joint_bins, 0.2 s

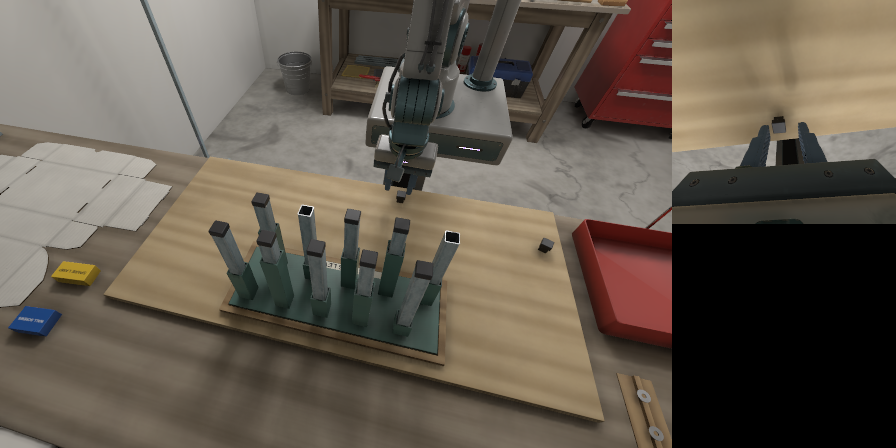R joints 10 22 7 138 -5 30 4, 356 -21 76, -17 1 -99, -4 -100 0, 36. Torso joints 571. Base. Camera 873 -30 559, -61 -16 -77, -24 97 -1

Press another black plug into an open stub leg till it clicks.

124 131 127 135 127 120 133 83 128 128 128 128
